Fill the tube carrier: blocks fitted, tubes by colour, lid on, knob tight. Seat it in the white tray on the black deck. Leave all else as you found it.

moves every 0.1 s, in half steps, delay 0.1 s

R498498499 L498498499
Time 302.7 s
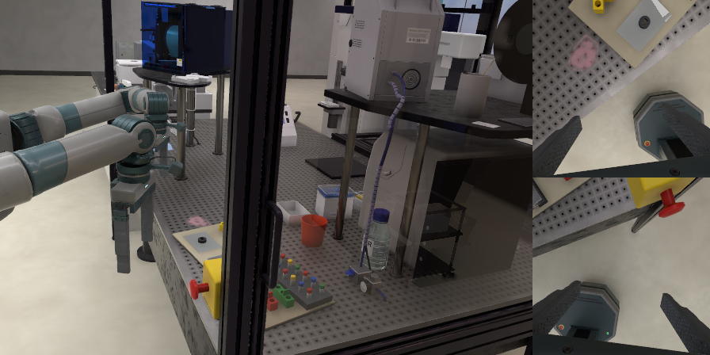C520 R438630472500600500490500400128e381576411 L418643613500600500490500400128e377589686

R498496499 L498496499
R498488499e503492503 L498488499e503492497
R498478499e503482503 L498478499e503480497
R496466499e503468503 L498466499e503468497
R496454499e503460503 L496454499e503458497
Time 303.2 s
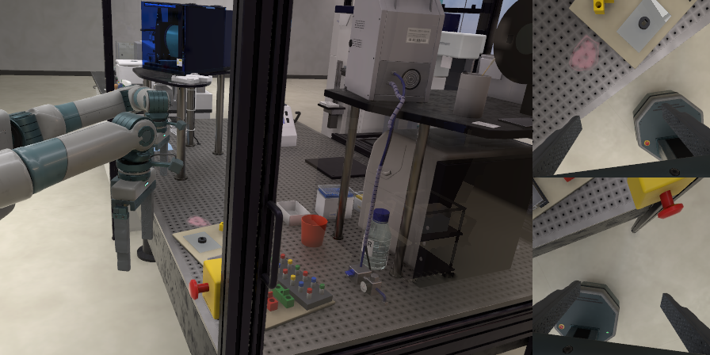C520 R438628473500600500490500400128e381574411 L418641613499600500490500400128e377588686

R496444499e503452503 L496442499e505450497
R498436499e503444503 L496434499e505444497
R498432499e503440503 L498430499e505438497
R498432499e503438503 L498432499e505436497
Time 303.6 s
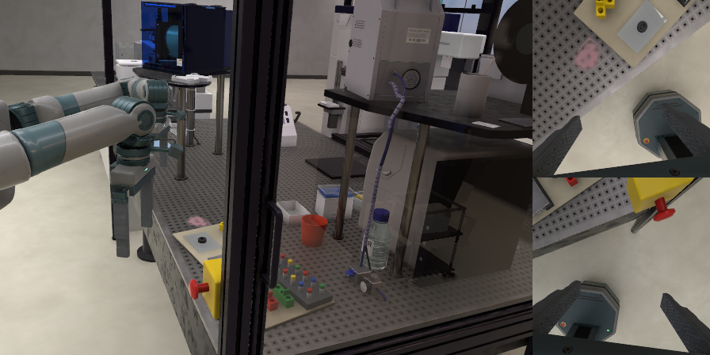C520 R438618473500600500490500400128e381565411 L418631613500600500490500400128e377578686

R498434499e503438503 L499434498e505438497
R496434499e503438503 L499434498e505438497
R496434499e503438503 L499436498e505438497
R496434499e503438503 L498436499e503436497
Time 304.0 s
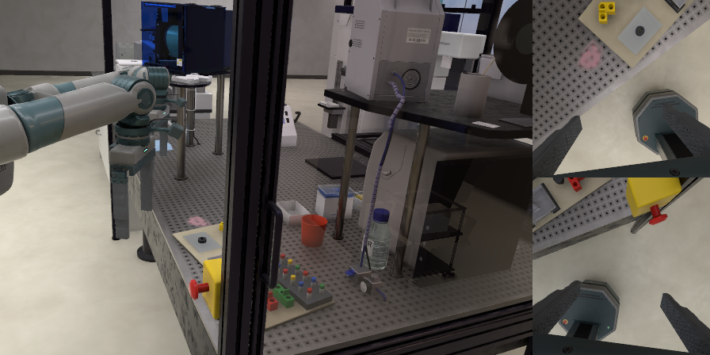C520 R438609473500600500490500400128e381557411 L418622613499600500490500400128e377570686

R499436498e503440503 L496436499e503438497
R499440498e503442503 L496438499e502440499
R498440499e503442503 L496438499e503442497
R496440499e503444503 L498440499e503442497
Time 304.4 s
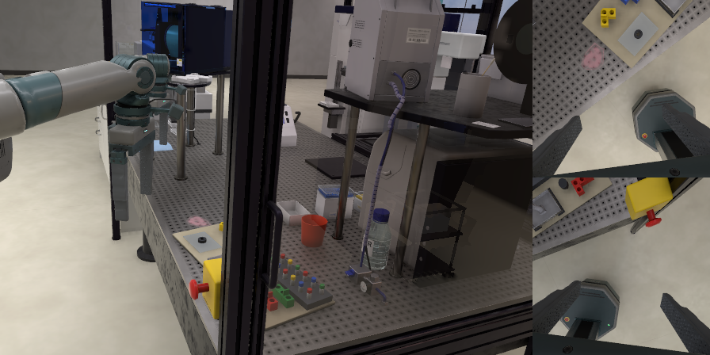C520 R438600472500600500490500400128e381547411 L418613613500600500490500400128e377561686

R496442499e503446503 L498442499e503444497
R496444499e503448503 L498444499e505446497
R498444499e503446503 L496442499e505446497
R498442499e503446503 L496440499e505444497
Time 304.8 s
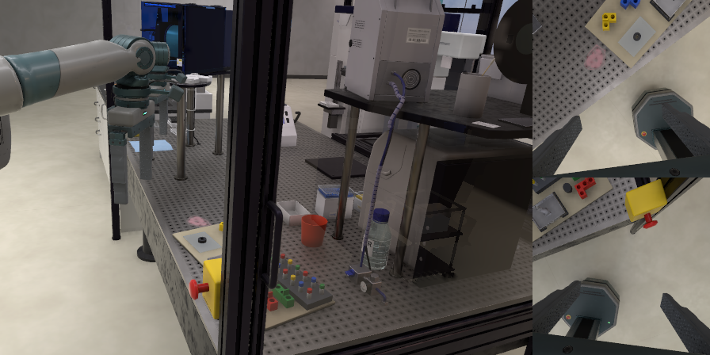C520 R438591473500600500490500400128e380539411 L418604613499600500490500400128e377552686

R498440499e503446503 L496440499e505444497
R496442499e503446503 L496442499e505444497
R496442499e503446503 L498444499e505444497
R496444499e503446503 L498444499e505444497
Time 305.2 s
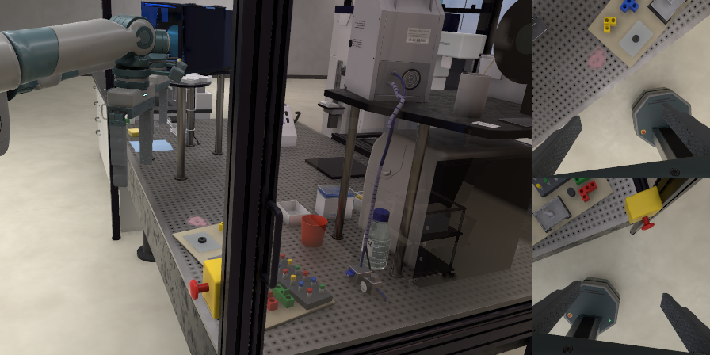C520 R438582473500600500490500400128e380530411 L418595613499600500490500400128e377543686

R498442499e503444503 L498442499e505444497
R498440499e503444503 L498440499e505442497
R498440499e503444503 L497440497e505442497
R496446499e504446501 L497444497e505444497
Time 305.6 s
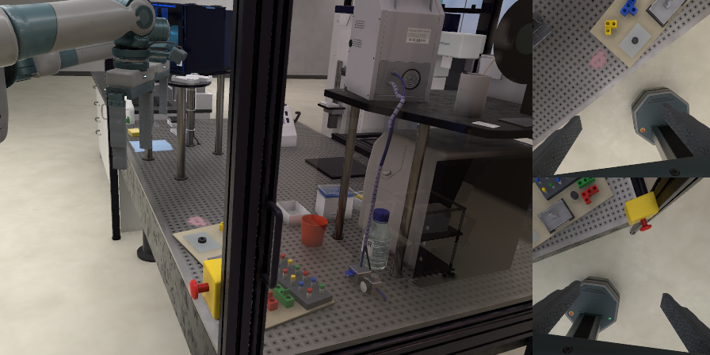C520 R438573473500600500490500400128e380521411 L418586613499600500490500400128e377534686

R496456499e504452501 L496454499e504448499
R497466497e504464501 L498466499e502462499
L498480499
hold
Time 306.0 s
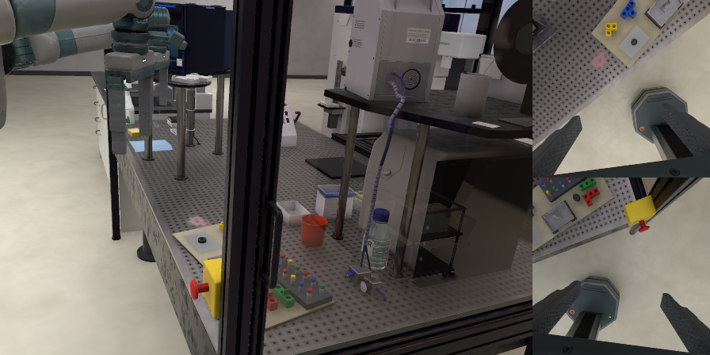C520 R438567472500600500490500400128e381513411 L418580613500600500490500400128e377526687

hold
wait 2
L496496499
B501495500
B504485499
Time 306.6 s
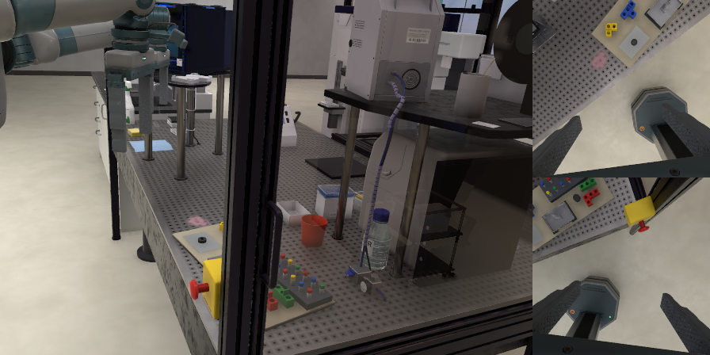C520 R438566472500600500490500400128e380512411 L418579613499600500490500400128e377525687

B507472499
B511460498
B513450498
B515442497
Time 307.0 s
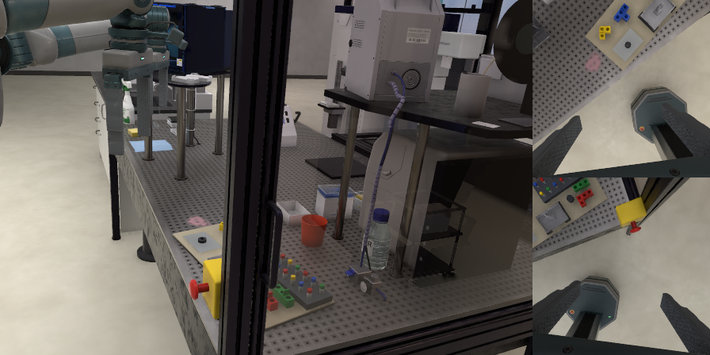C520 R439565463500600499490499401128e381512399 L420579604500600499490499401128e380525675

B515438497
B516438497
B515441498
B514446498
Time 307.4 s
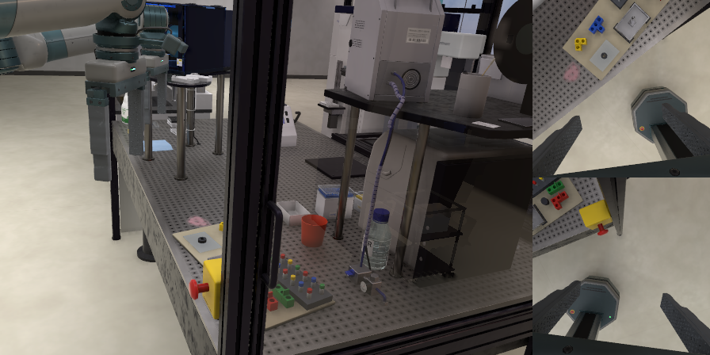C520 R443566433500600500489500401128e384512373 L425579574499600500489500401128e384525649

B512453498
B510463498
B507474498
B503487499
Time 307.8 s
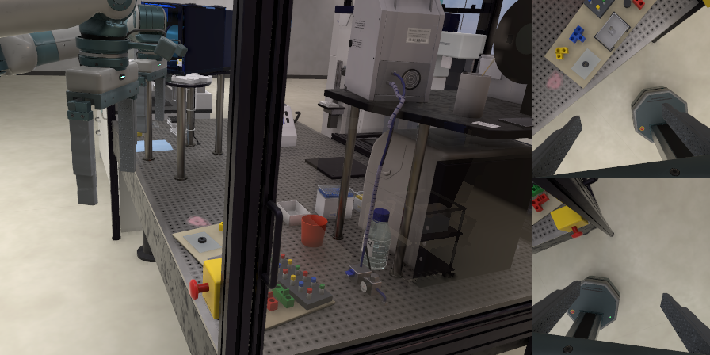C520 R446566411500600500489500401128e387512352 L428579552499600500488500401128e388525627

B503496500
B508498500
B516494499
B524491499
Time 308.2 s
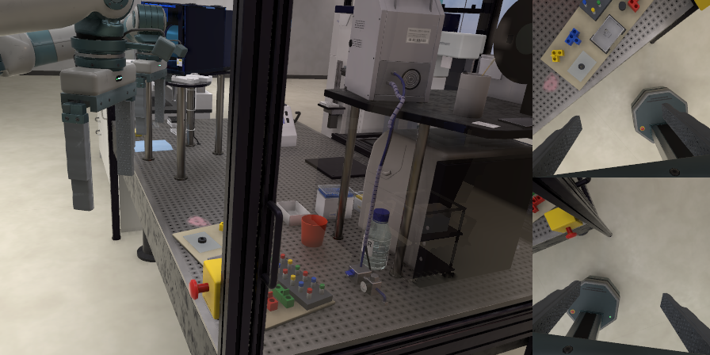C520 R446565408500600500488500401128e388512348 L429579550500600500488500401128e390525623

B531488499
B537485498
B543483498
B547482498
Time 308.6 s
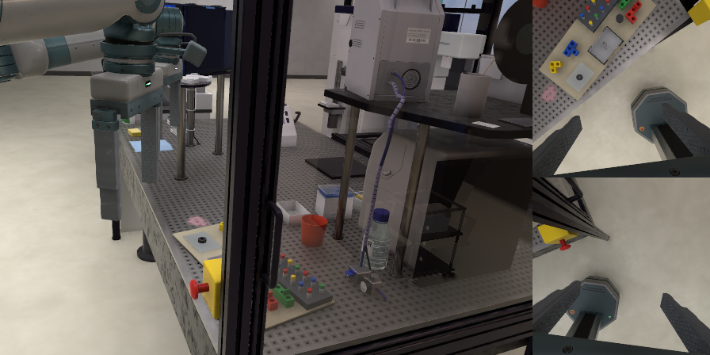C520 R461566399500600500488500401128e404512338 L445579540499600500488500401128e408525613

B549481498
B551481498
B552481498
B551480498
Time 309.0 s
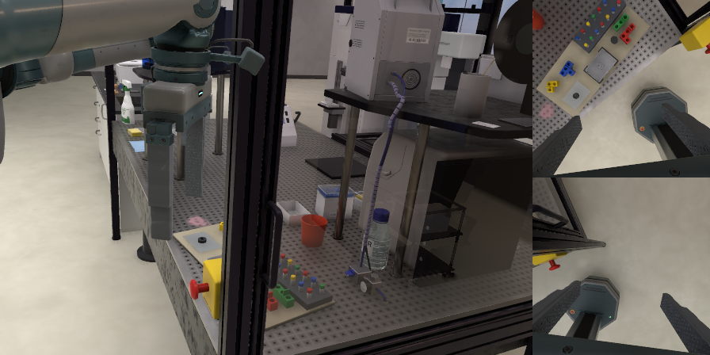C520 R478566390500600500487500401128e418512330 L462579531500600500487500401128e423525605

B550480498
R494498498 B547482498
B543484498
B538486498
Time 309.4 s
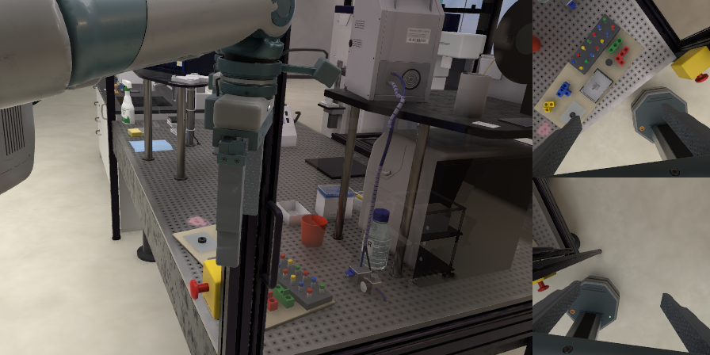C520 R498566378500600500487500401128e438512319 L483579519499600500487500401128e444525594

B532488499
B525490499
B517493499
B509496499
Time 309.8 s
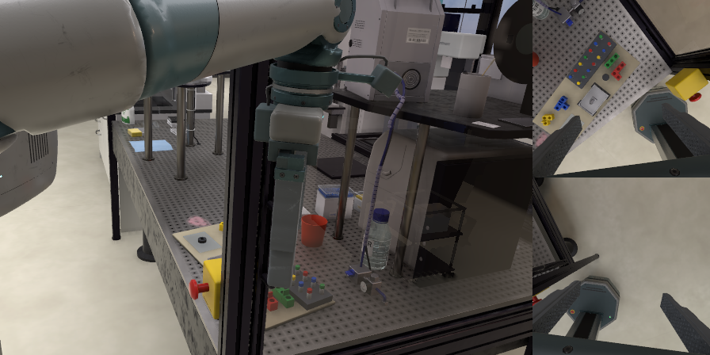C520 R512566370500600500486500401128e451512310 L497579511499600500486500401128e459525586

hold
hold
hold
hold
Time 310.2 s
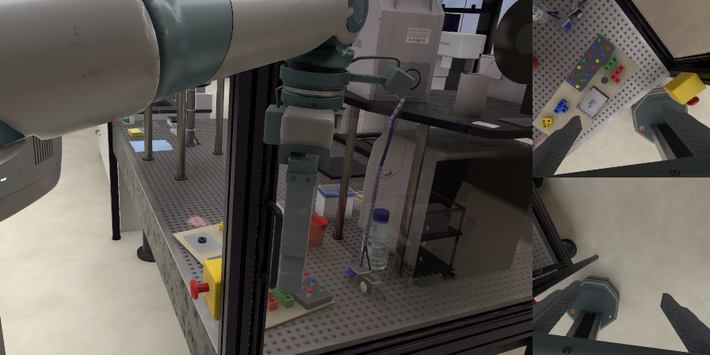C520 R512565369500600500486500401128e452512309 L498579510500600500486500401128e460525585

hold
hold
hold
hold
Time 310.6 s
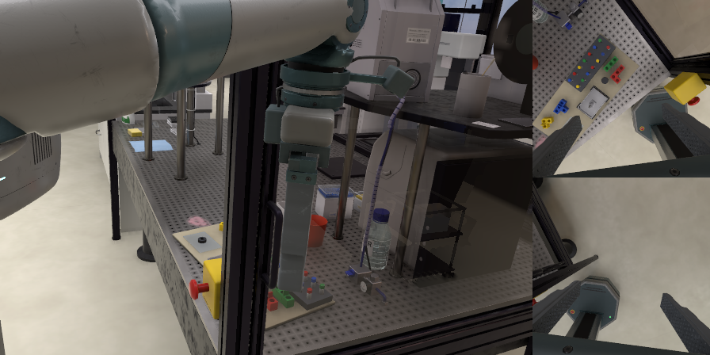C520 R513566369500600500486500401128e452512310 L499579510499600500486500401128e460525585

hold
hold
hold
hold
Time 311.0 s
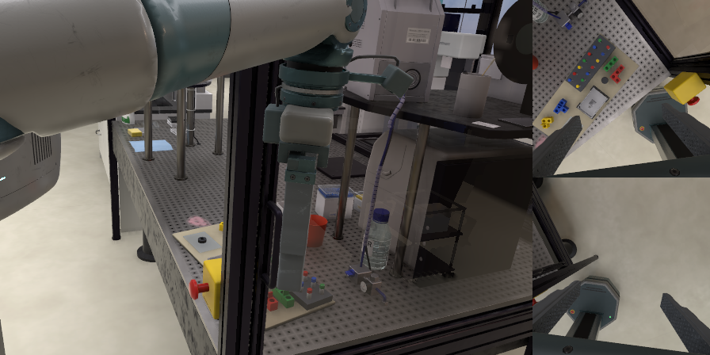C520 R512566369500600500486500401128e452512310 L498579510500600500486500401128e460525585

hold
hold
R479492500 L501520498500496500460
R461484503 L505548497501490498460
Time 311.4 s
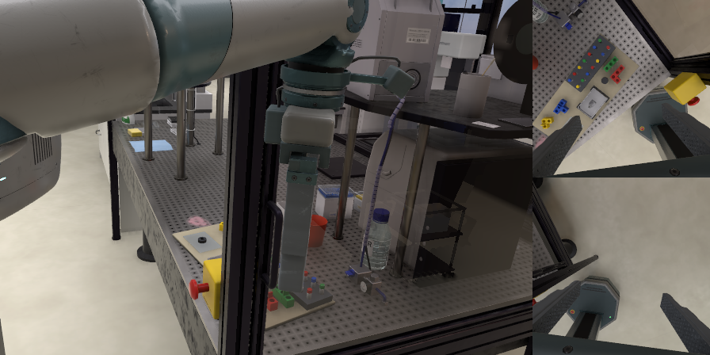C520 R512566369500600500486500401128e452512310 L498579510499600500486500401128e460525585

R435472508 L511588497501480498460
R414464510 L518620495501474498460
R396458513 L522644496500468500460
R385454514e456472472 L525660495498466499468e518562489
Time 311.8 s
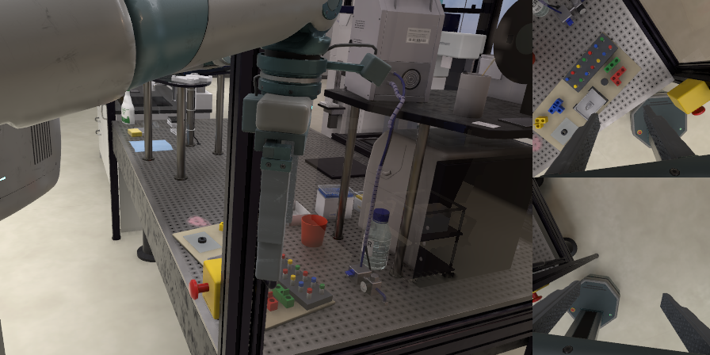C520 R503562370500600500486500401128e447510306 L501593510500600500496500400044e462532585

R379452514e456468474 L526666495499464498500e521564485
R377450513e455466476 L526670495499464498500e522566482
R377450513e456468479 L527670493501462498500e526570476
R376450515e458468481 L528672496501462498500e527574473
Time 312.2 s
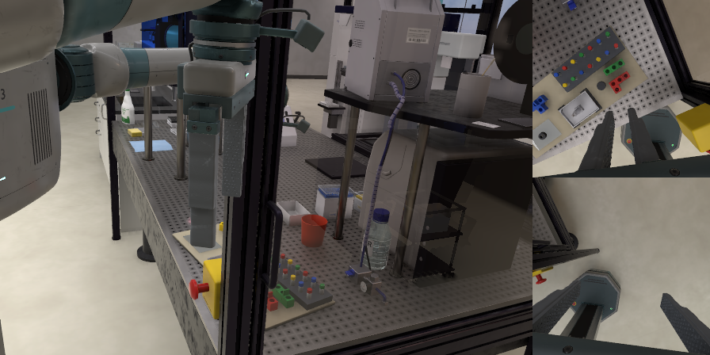C520 R487556372501600500486500401128e441506302 L504615509499600500513500401022e464539583

R376450515e458466485 L529672494501462498500e529578467
R376452515e458464487 L529670494499464498500e527580464
R379452514e459464490 L526666495499464498500e526580462
R385454514e461464492 L525658495499466498500e523578459
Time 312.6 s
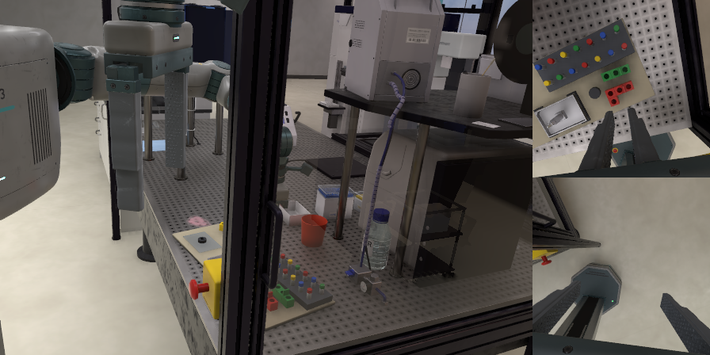C520 R467547375501600500486500401128e432498299 L510645508499600500535501406022e469554577

R403460511 L520634496499470498500
R422470508 L518606497501478498500
R448480505 L511566499501486498500
hold
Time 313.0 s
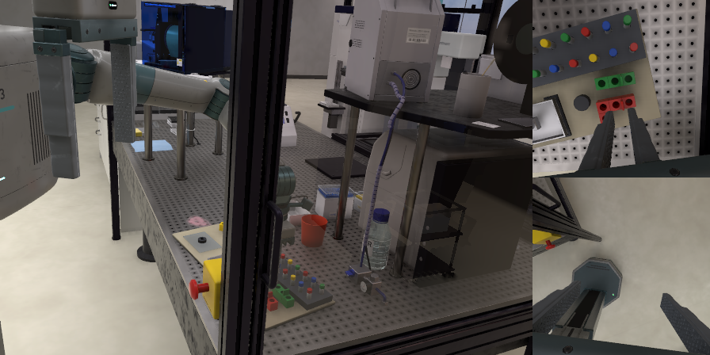C520 R453542377501600500486500401128e428495298 L513664508499600500548500412022e471562573

hold
hold
hold
L498498499
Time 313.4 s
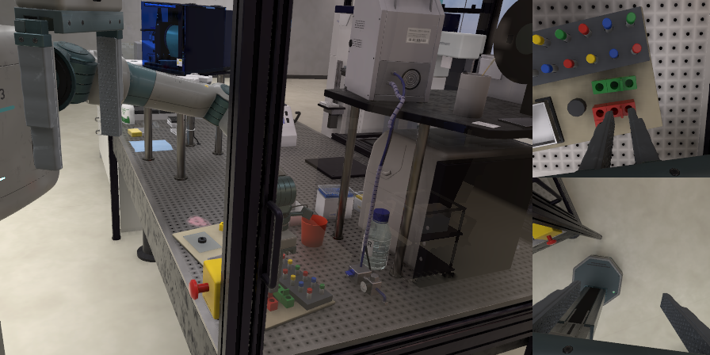C520 R450541377500600500486500401128e427494298 L514669508499600500551500414022e471564572

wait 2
R496498499
L496496499
R494498500
hold
R496498501
hold
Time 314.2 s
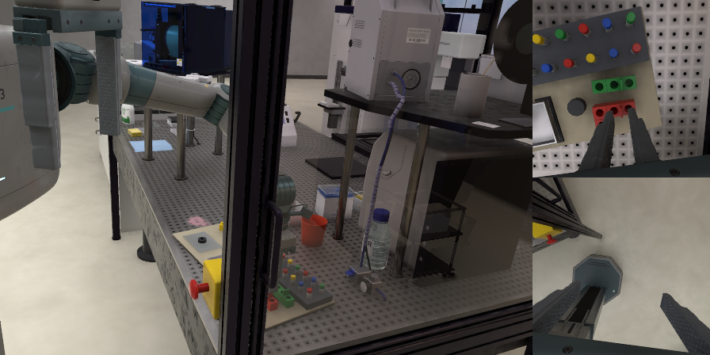C520 R450541377500600500486500401128e427494298 L513669508500600500551500414022e471564572

hold
L500522500501498498500
L500542500
L500544500
L500528500499500498478
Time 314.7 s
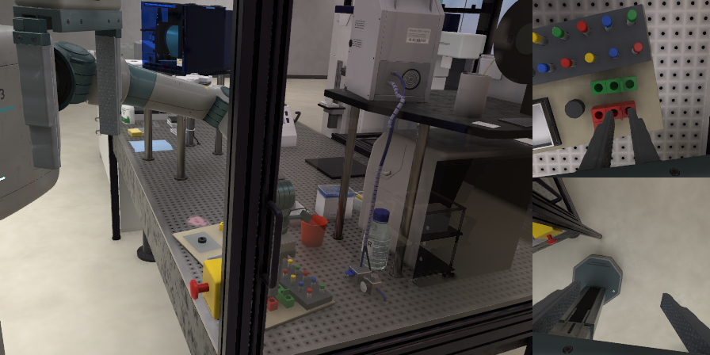C520 R450541377500600500486500401128e427493298 L514672508500600500551500414022e471565571

hold
hold
L498502499500500500500
L498494499
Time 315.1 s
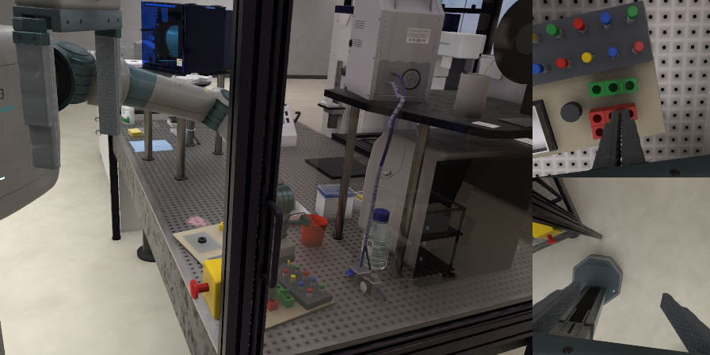C520 R450541377500600500486500401128e427493298 L514674508501600500551499414003e471567571

L498460499
L495424503500502500500e496458520
L485414516500520500500
L468430536500544500500
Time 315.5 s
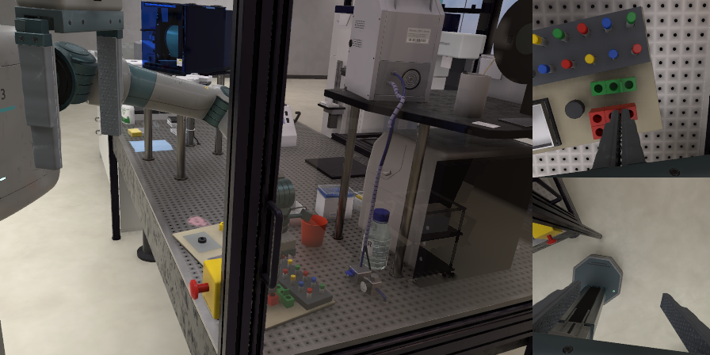C520 R450541377500600500486500401128e427494298 L514667508501600500549499413003e470563573

L446446563502576501500
L429450585502604501500
L416448598502622501500e413444582
L412446605502632501500
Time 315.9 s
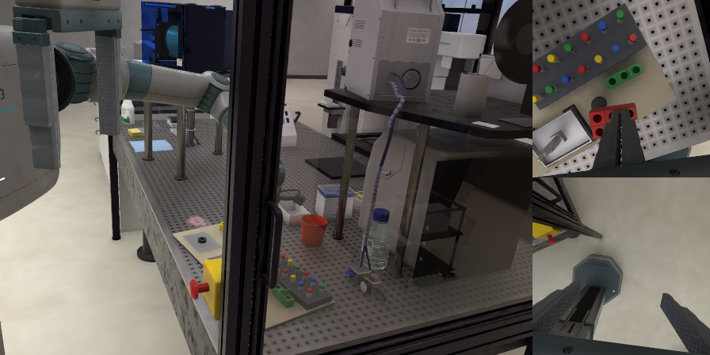C520 R450541377500600500486500401128e427494298 L506659517501600500512500401003e464558581

L410454607502636501500
L410466607502636501500
L419482595502620501500
L433498576502600501500
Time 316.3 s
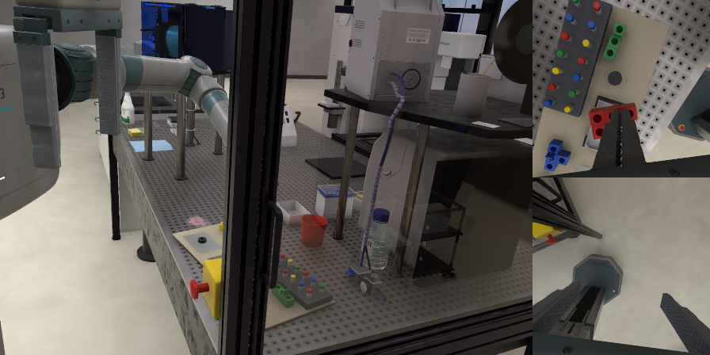C520 R450541378500600500486500401128e427493298 L493653534501600499444500417003e447550594

L454532549502568501500
L476566526
L489578509
L497570503e530520484
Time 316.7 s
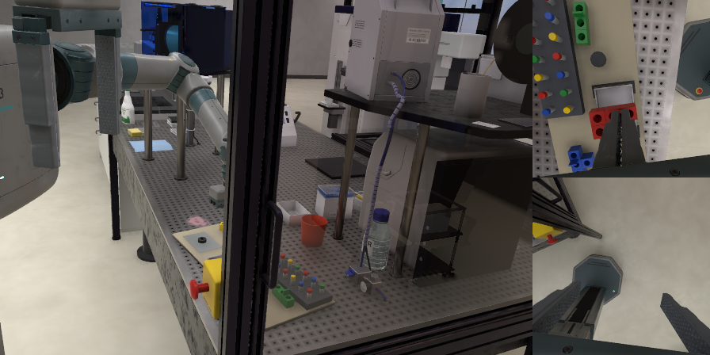C520 R450541378500600500486500401128e427494298 L486660542500600499418500443003e438550599

L498546499
hold
hold
L496500499
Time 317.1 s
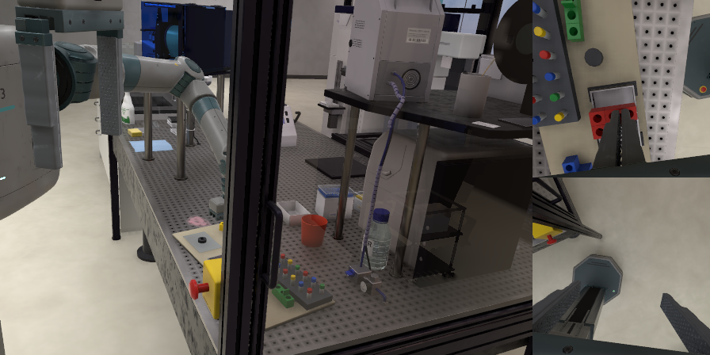C520 R450541378500600500486500401128e427493298 L486666543501600500417500444003e440551597

hold
hold
L501516498
L501532498
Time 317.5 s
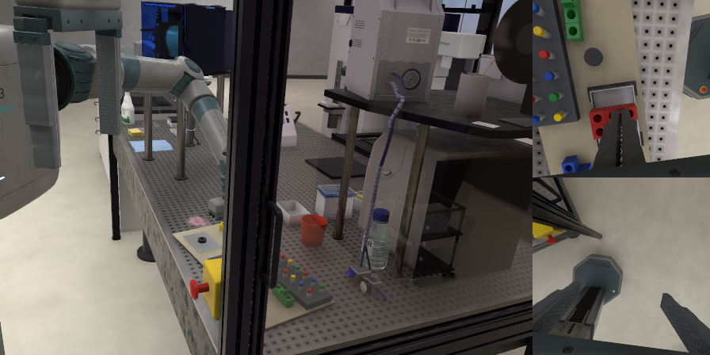C520 R450541378500600500486500401128e427494298 L486667543501600500417500444003e441551597

L499544498502500501500
L498542499
L499530498
L498516499500500500500
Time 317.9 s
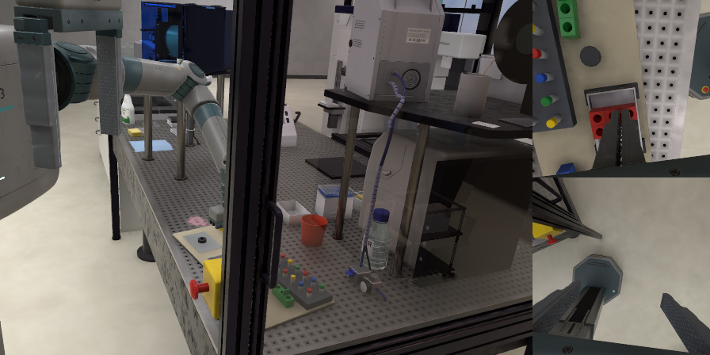C520 R450541378500600500486500401128e427494298 L486673542500600500417500444003e443554596

hold
hold
hold
hold
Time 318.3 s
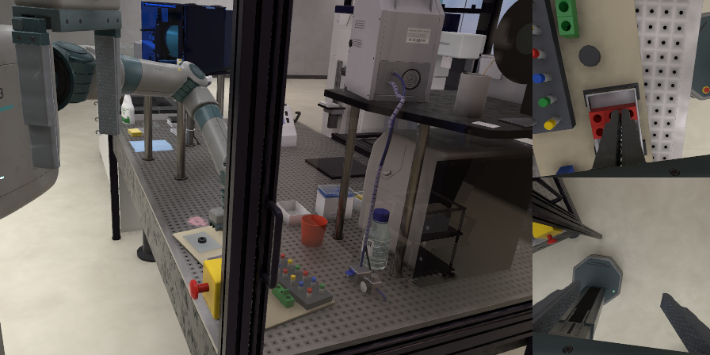C520 R450541377500600500486500401128e427493298 L486673542500600500418500443003e444554595

L498504499500500500513
L498494499
L498448499
L497398503500502500500
L494392519500508500500
